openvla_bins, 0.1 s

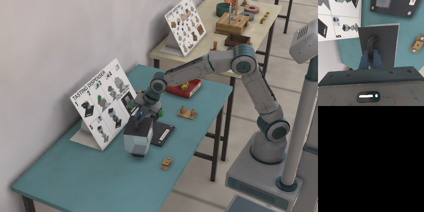R -93 58 1872, -43 70 58, 89 45 11, 11. Base. Camera 2092, 0 -82 -57

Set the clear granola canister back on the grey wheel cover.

129 116 120 128 129 130 0 128 128 128
